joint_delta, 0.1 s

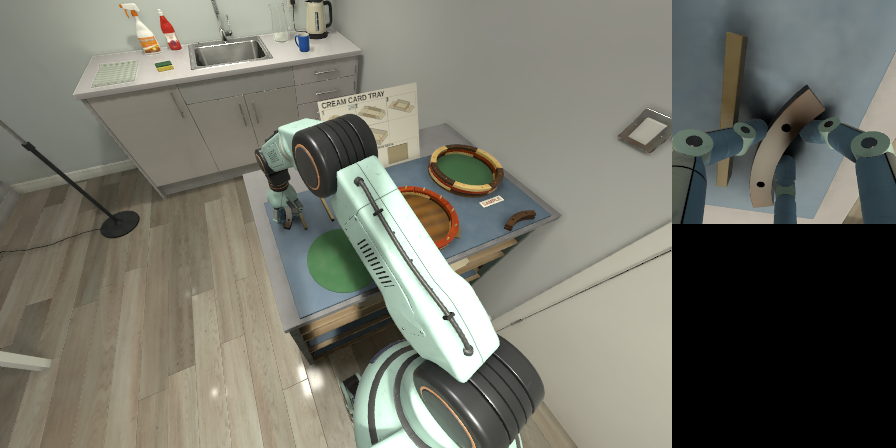R joints -13 53 71 -1 51 -60, 602 141 27, 0 1 -100, 29 96 0, 30, tips 0 -24 146, 19 12 146, -18 13 145. Torso joints 311. Base. Head -22 53. Camera 38 182 696, 56 -23 -80, -37 -93 0

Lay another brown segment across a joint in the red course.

R501493503501504499485t500503499i500498500m501498500 B500500500
